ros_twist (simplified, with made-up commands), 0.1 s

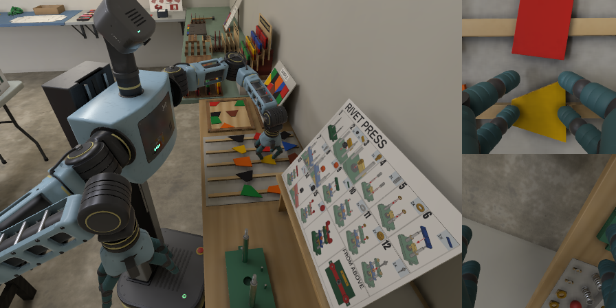R 250 -403 229, -1 0 -100, 73 68 0, 112, tips 19 -66 131, 19 66 131, -19 66 131, -19 -66 131. L 430 288 30, -8 22 -97, 95 32 -1, 32, tips 18 24 131, 19 -24 131, -19 -26 132, -19 26 131. Base. Camera 486 -607 747, -18 75 -63, 97 23 0

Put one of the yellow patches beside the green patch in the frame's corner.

right_twist: {linear: {x: 0.000, y: 0.000, z: 0.000}, angular: {x: 0.00, y: 0.00, z: 0.00}}
right_gripper: {position: 0.112}
right_thumb: {thumb_x: 0.000, thumb_y: 0.000, thumb_z: 0.000}
right_index: {index_x: 0.000, index_y: 0.000, index_z: 0.000}
right_middle: {middle_x: 0.000, middle_y: 0.000, middle_z: 0.000}
right_ring: {ring_x: 0.000, ring_y: 0.000, ring_z: 0.000}
left_twist: {linear: {x: -0.004, y: 0.006, z: 0.001}, angular: {x: 0.00, y: 0.00, z: 0.00}}
left_gripper: {position: 0.029}
left_thumb: {thumb_x: 0.000, thumb_y: 0.000, thumb_z: 0.000}
left_index: {index_x: 0.000, index_y: 0.000, index_z: 0.000}
left_middle: {middle_x: 0.000, middle_y: 0.000, middle_z: 0.000}
left_ring: {ring_x: 0.000, ring_y: 0.000, ring_z: 0.000}
cmd_vel: {linear: {x: 0.000, y: 0.000}, angular: {z: 0.00}}
